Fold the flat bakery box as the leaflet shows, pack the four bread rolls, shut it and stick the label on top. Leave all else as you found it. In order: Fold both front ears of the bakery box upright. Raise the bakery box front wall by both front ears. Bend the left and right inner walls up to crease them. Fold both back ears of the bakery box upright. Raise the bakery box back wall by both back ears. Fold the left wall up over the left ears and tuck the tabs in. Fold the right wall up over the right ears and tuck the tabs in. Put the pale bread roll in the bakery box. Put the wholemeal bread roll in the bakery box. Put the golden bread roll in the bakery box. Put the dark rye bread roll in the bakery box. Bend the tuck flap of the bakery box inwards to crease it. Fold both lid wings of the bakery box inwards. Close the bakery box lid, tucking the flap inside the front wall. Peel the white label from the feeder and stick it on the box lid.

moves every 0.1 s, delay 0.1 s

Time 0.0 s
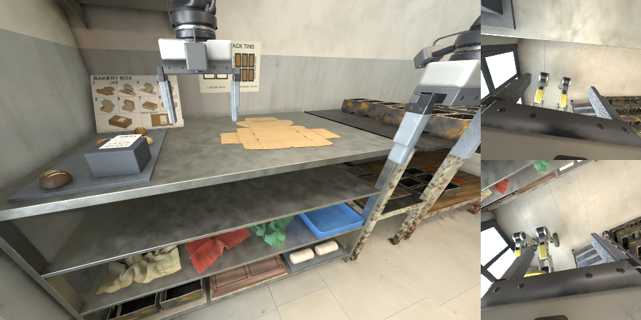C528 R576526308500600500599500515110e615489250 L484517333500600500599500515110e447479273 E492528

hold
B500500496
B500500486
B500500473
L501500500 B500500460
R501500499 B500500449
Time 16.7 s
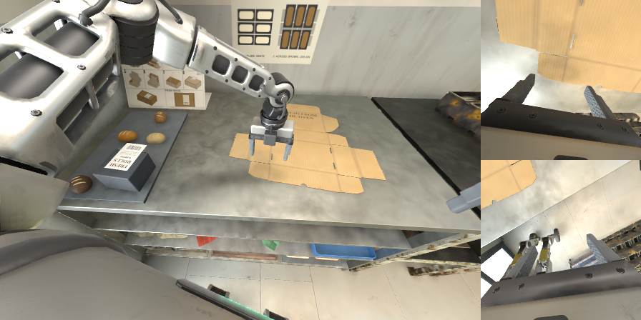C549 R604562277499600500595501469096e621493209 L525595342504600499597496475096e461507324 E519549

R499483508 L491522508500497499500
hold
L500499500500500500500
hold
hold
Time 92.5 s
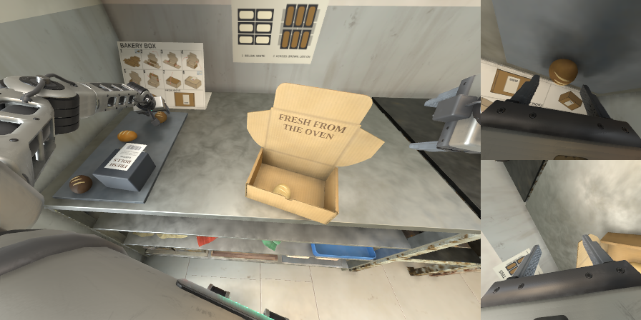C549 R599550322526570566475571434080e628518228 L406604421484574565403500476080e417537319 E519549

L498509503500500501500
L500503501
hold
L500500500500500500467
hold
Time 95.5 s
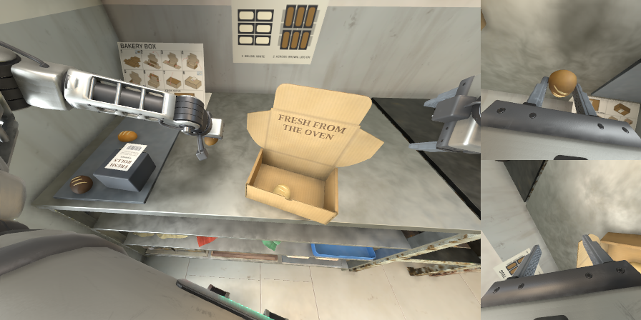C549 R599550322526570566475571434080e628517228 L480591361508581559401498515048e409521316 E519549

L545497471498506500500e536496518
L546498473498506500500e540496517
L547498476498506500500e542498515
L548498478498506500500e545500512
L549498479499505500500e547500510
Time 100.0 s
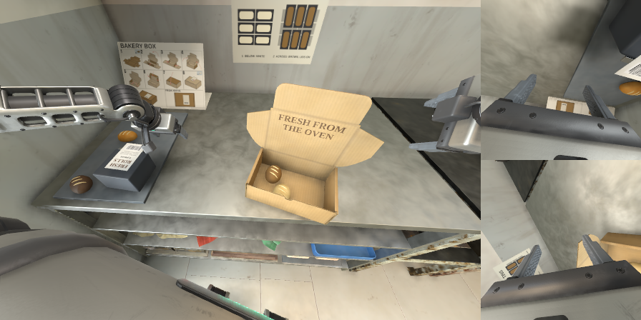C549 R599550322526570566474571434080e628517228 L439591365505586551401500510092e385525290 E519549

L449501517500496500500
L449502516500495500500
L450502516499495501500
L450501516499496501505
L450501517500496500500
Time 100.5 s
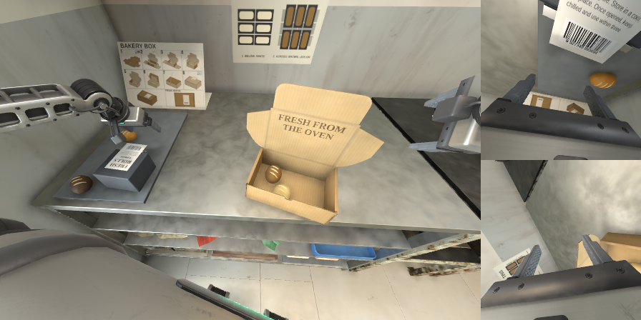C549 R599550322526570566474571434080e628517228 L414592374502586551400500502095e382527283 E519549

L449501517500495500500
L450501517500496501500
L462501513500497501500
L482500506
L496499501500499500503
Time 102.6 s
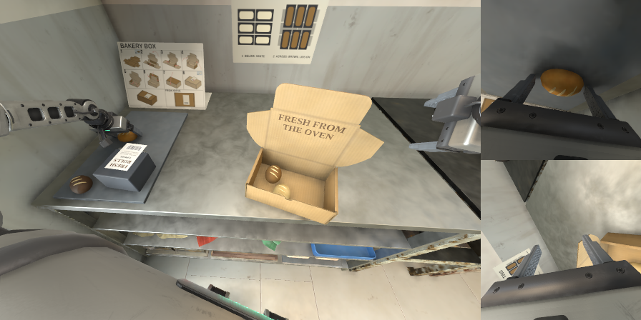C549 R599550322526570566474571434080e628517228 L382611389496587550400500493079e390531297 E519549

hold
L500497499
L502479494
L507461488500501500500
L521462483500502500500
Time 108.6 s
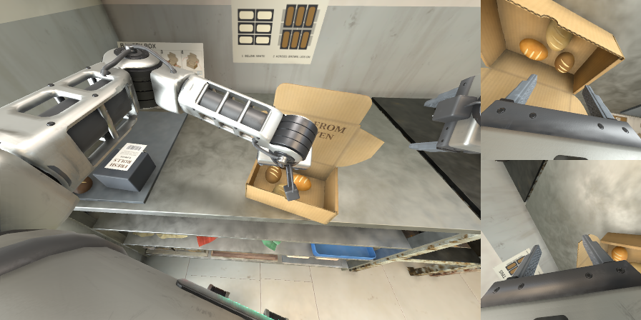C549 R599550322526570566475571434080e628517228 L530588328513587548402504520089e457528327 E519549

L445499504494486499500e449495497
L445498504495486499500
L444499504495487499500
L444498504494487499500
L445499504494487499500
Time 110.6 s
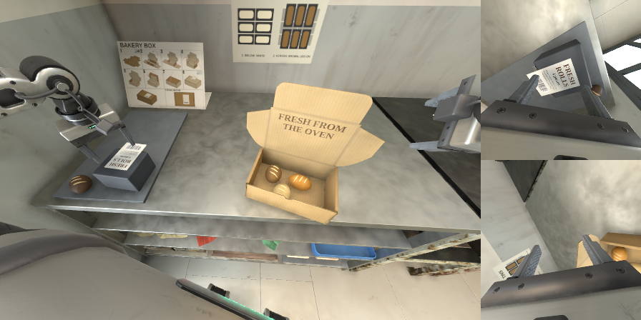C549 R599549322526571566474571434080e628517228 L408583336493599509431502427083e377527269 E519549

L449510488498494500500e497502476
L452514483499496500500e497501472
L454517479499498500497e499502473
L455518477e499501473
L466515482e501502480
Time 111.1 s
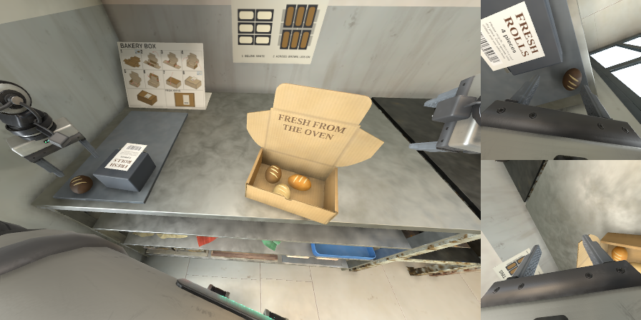C549 R599550322526570566475571434080e628517228 L381591328493600505438500422080e375529255 E519549

Re500501501 L483507491e500502490
hold
hold
hold
hold
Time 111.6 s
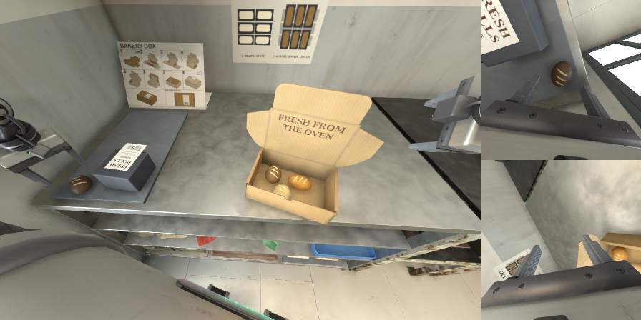C549 R599550322526570566474571434080e628517228 L374593324493600505438500422080e375529250 E519549

hold
L494514503500502500500
L488528506500503500500
L489535505500502500500
L493534503500501500500
L497527501
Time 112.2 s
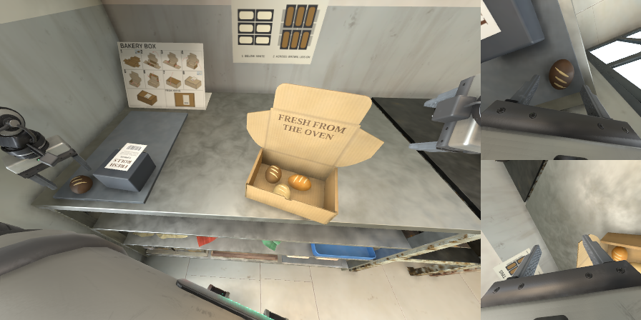C549 R599550322526570566475571434080e628517228 L371603326493600505436500423080e375529254 E519549

L499518501e500502507
L500509501e501505502
Le500503499
L500500500
L500501499500500500471
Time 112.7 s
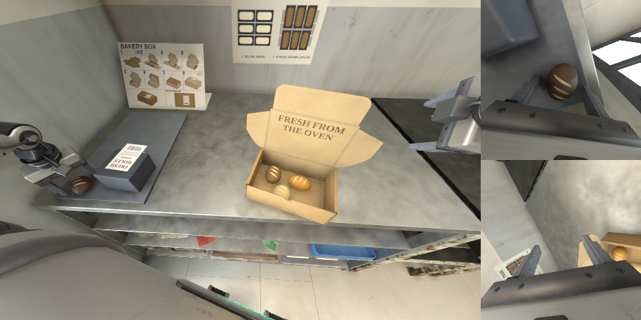C549 R599550322526570566475571434080e628517228 L370612327493600505435500424080e375530257 E519549

hold
hold
hold
L501496500
L502477499
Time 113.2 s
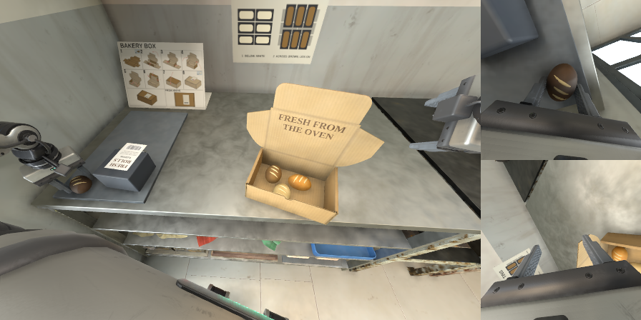C549 R599550322526570566474571434080e628517228 L370612327493600506435500424054e375529257 E519549

L506459498
L520456497
L534464498e500499493
L543473498e500501498
L548478497500501500500e500500503
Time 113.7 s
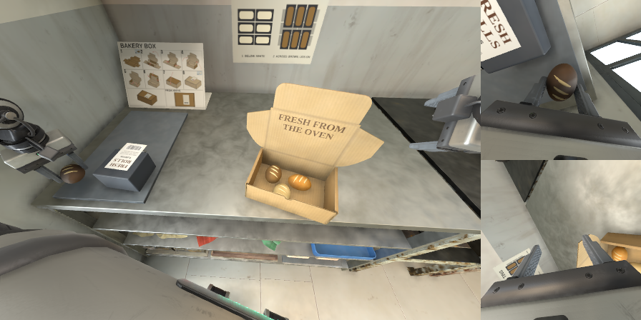C549 R599550322526570566474571434080e628517228 L378594326493600506435500424054e375528252 E519549

L551483497500503500500e500499509
L552488497499505500500e500502514
L553492497500507499500
L553495497500509499500
L554499497500510500500
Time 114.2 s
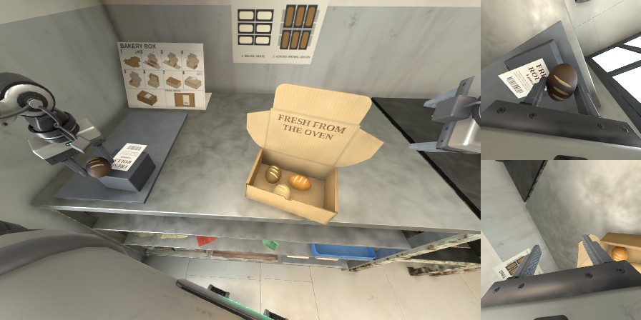C549 R599550322526570566475571434080e628517228 L406586324493600507430500428054e375529257 E519549

L554501497500511500500
L554502497500512499500
L553502497500513499500
L553501497501513500500
L554501497501512500500
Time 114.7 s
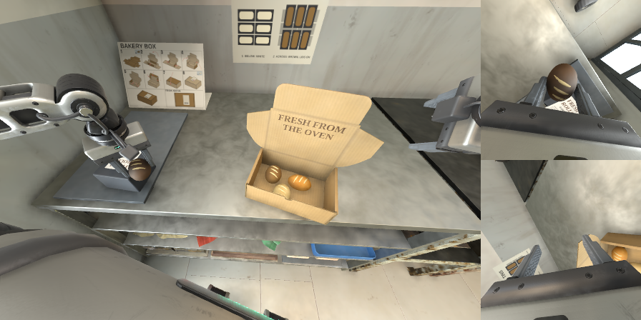C549 R599550322526570566474571434080e628517228 L432586322494600508418500443054e379527276 E519549

L554502497500512500500
Re500501500 L554502497500512499500e533496551
L553501497500512499500
L553501497501512500500
L554501497501513500500
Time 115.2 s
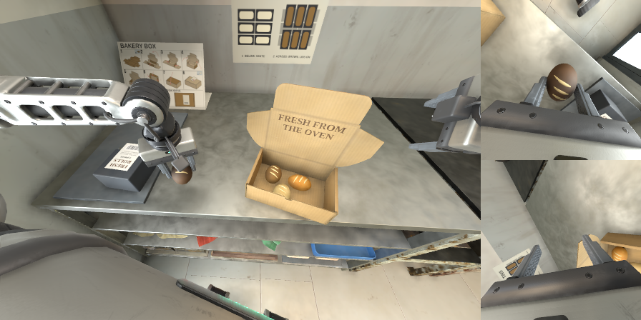C549 R599550322526571566474571434080e628517228 L464587320496599510406500466054e395525304 E519549

L554501497500513500500
L554501496500512499500e552499531
L554502496501512499500e553497525
L553502497501513500500
L554501497500513500500
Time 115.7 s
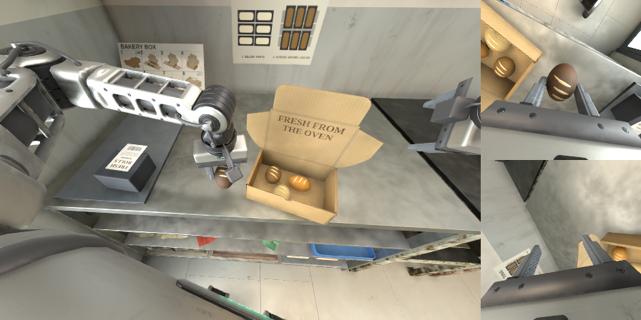C549 R599550322526570566474571434080e628518228 L494588318499599512401500488054e424525323 E519549

L554500496500512499500
L553501496501512499500
L553502497501512499500
L554502497501512500500
L554501496500513500500
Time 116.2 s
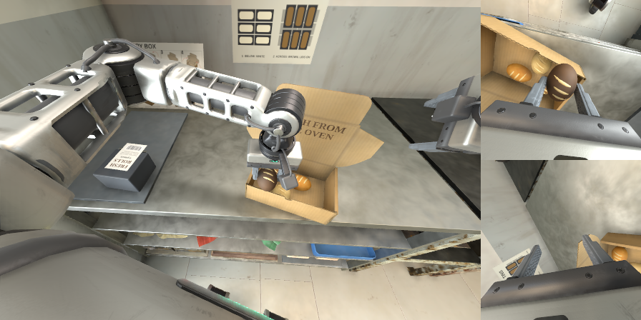C549 R599550322526570566474571434080e628517228 L520588316501599513400500510054e453526328 E519549

L554501496500513499500
L553501497501512499500
L549501498501511500500
L531501498501507500500
hold
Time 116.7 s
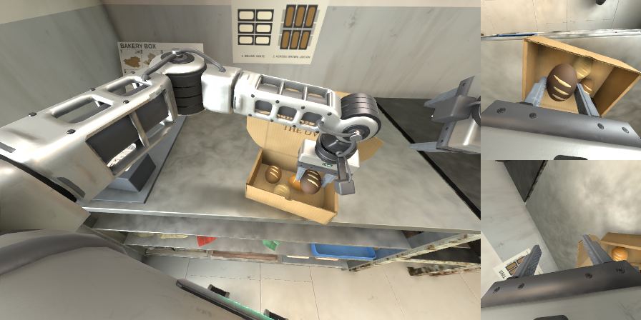C549 R599550322526570566474571434080e628517228 L549589314504599513405499532054e479528321 E519549

hold
L499500502500500499500
L500500501
L500503500
L499521498
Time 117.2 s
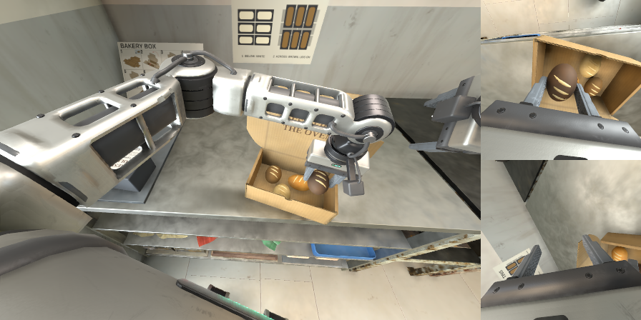C549 R599550322526570566474571434080e628517228 L554589314505599513407500536054e481528321 E519549

L498540496
L498549496
L498548496
L499536497
L499521498500500500514
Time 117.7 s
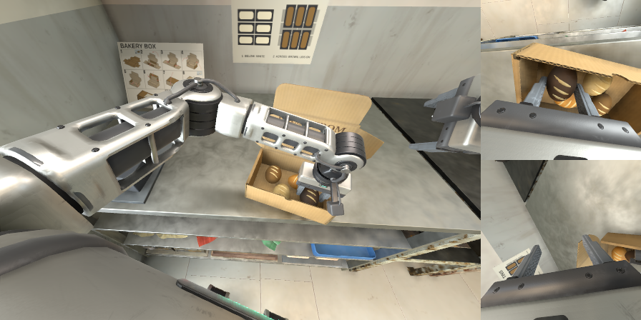C549 R599550322526571566474571434080e628517228 L554609312505599513407500536054e482539319 E519549

L499509499
hold
L500500500
L501496500
L501477502e499483504
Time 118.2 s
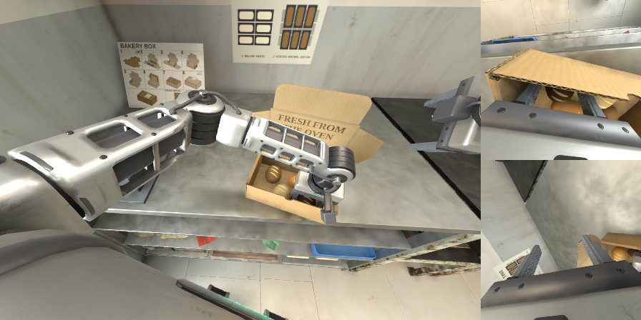C549 R599550322526570566474571434080e628517228 L553615312505599513407500536068e483542318 E519549

L501456504
L499447506500502500500
L495449506500504500497
L485459508500510501500
L476469509499515501500
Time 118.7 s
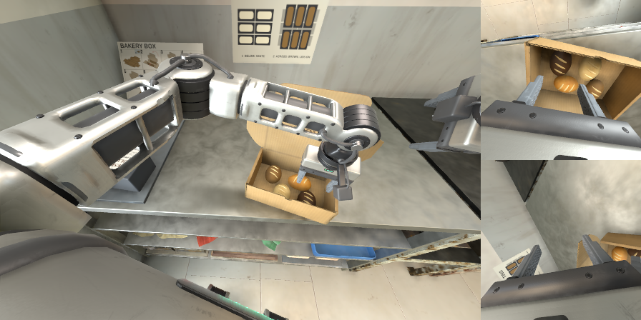C549 R599550322526570566474571434080e628517228 L552591314506599513409500541065e480529321 E519549

L470478509499518500500
L469484508500518500496
L469486508500518501500
L469486508499518501497
L469486508499519501500
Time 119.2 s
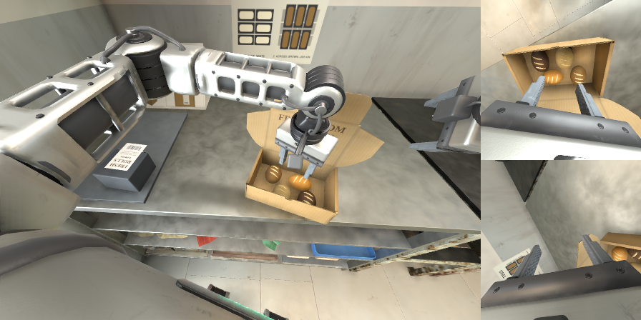C549 R599550322526570566474571434080e628517228 L536580319509599510427500569058e462522327 E519549

L469487508500519501500
L469486508500518501500
L469486509499518501496
L469486509499519501500
L469486508500519501497
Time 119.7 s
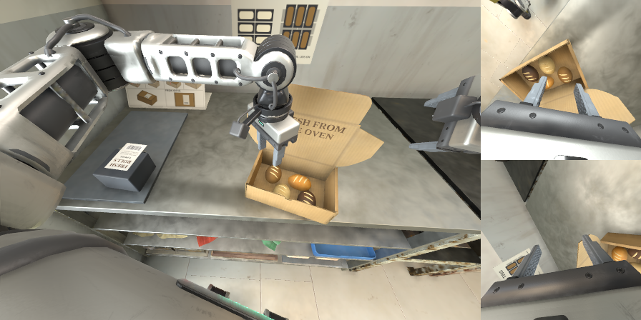C549 R599550322526570566474571434080e628517228 L519573324511599506455500589054e443520327 E519549

L469486508500518500500
L470486509499518500497
L475487513499519501500
L482488519500519501496
L493489528500518501500
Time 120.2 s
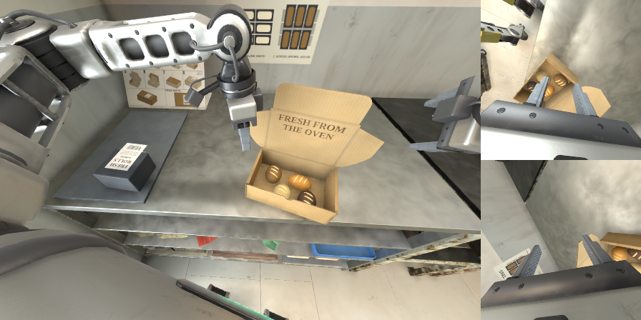C549 R599550322526570566475571434080e628517228 L505566328512599501486500599048e427519324 E519549

L503490535500518501495
L510491540500519501500
L512491542500519501495
L513492543500519500500
L512492540500517500500
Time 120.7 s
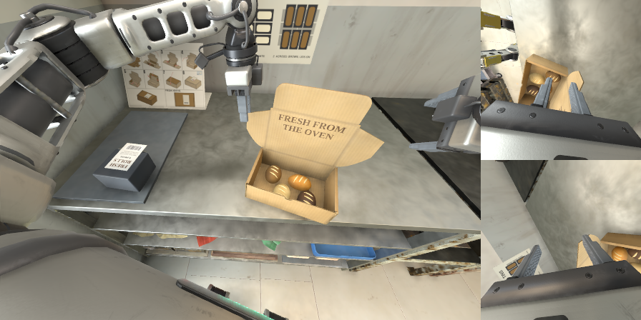C549 R599550322526570566474571434080e628517228 L506560350510599497524501597034e433518325 E519549

L507495524500511500500
L503498508
hold
hold
R483499512501500500500 L502518501500500501496
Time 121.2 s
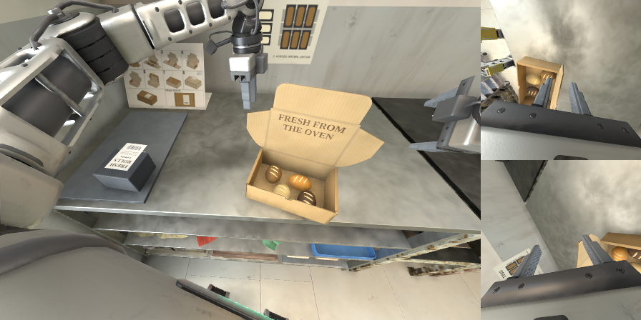C549 R599550322526570566475571434080e628517228 L509558358509599495536501593034e442517327 E519549

R466498525502500500500 L502532502500500501484
R459498530503501499500 L501530502
R459498528503501499497e480490547 L501516500500500499482e499504500
R457498523504500499500 L501506498500500500500
R455498520504500498500 L501503499
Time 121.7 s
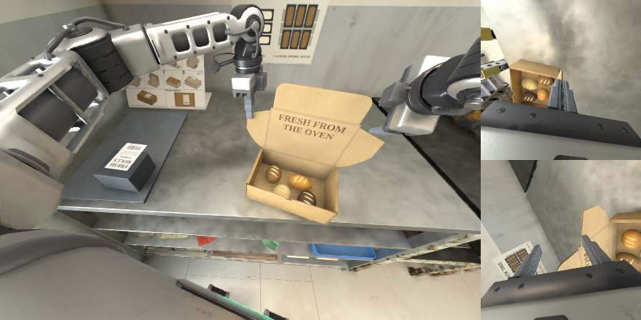C549 R580549335527567569475574438077e622514248 L510569359509599495536501593002e442521327 E519549

R454500518504500498500
R457502515505499498500
R473507506509499497500
R490512498513500495473
R498514494514500495500
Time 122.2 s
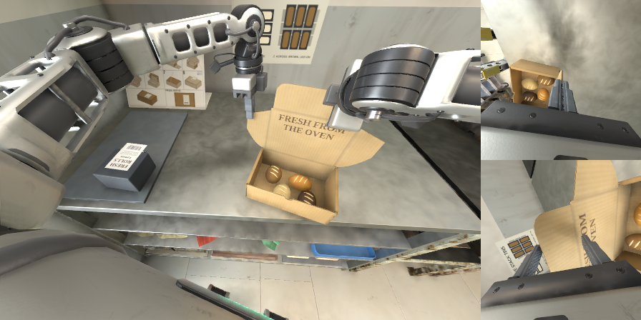C549 R561550341531556577479583448077e609513267 L510569359509599495537502593002e443521327 E519549

R498514493514500495460
R497528492511500495472e495514507
R499538497507500496490e493508509
R501523504505499498474e494501506
R501507500502500499500
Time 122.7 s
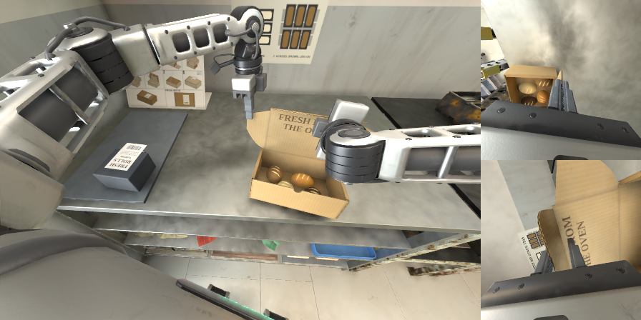C549 R559556338535533588487594469027e606518270 L510569359509599494536502593002e442521327 E519549

hold
R501505501e498497501
R499506502502500500500e489480506
R501505501505500499528e482465508
R502504501503500500500e486475505
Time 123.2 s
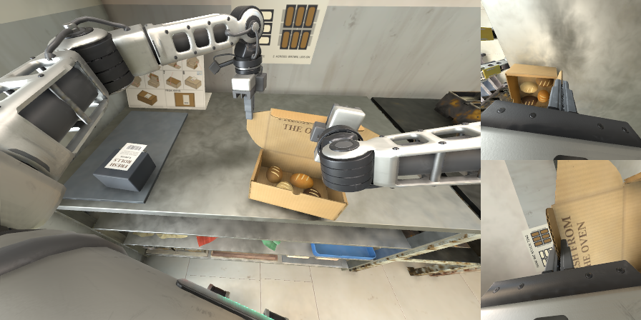C549 R559557338536526590491597476002e604514272 L510569359508599494536502593002e442521327 E519549

Re495491501
R502502501
R504501499498500501500
R515499492492500503500
R527496483486501505500
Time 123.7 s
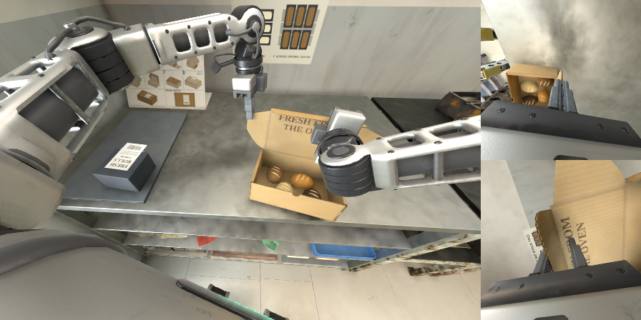C549 R560558337535527590490596475031e600507273 L510569358508599494537503593002e443521327 E519549

R532494478484500506500
R530495478483500507500
R524497484483500507500
R519500491484499507500e514490469
R514502497484499508500
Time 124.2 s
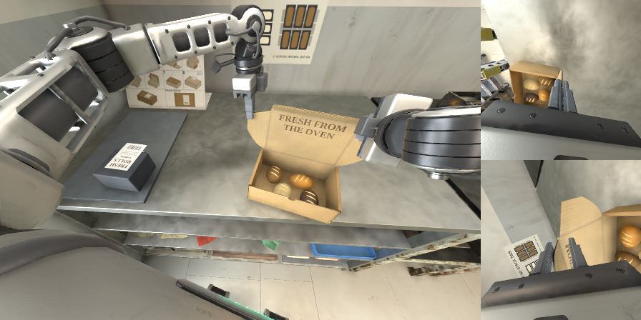C549 R574555328531554579480584450031e615500252 L510568358509599494537502593002e442521327 E519549

R511503501484499508500
R509503502484499508500
R509503502484499508500
R509503502484500508500
R509503501484500508503
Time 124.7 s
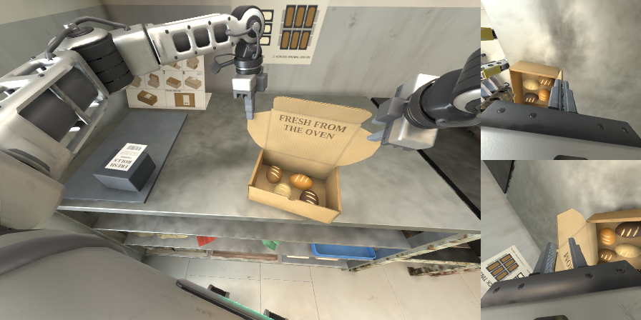C549 R581557327518580557469560426030e618498244 L510569358509599494537502593002e442521327 E519549

R508503501484499508500
R508502500484499508500
R508502500484499508500
R509502501484499508500
R509502501484499508500e493501514
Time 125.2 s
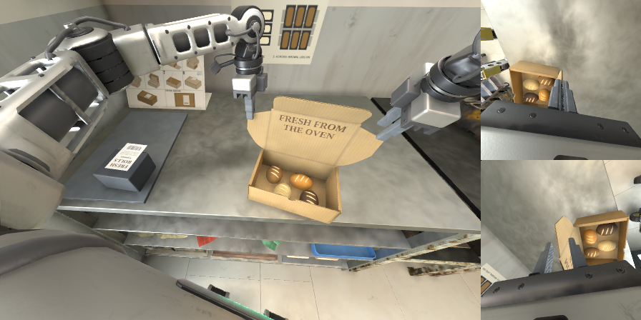C549 R585558327504595531463530412030e617499247 L510569358509599494537502593002e442521327 E519549

R508501501484499508500
R508501500484499508500
R508501500485499507500
R505500500491499504500
hold
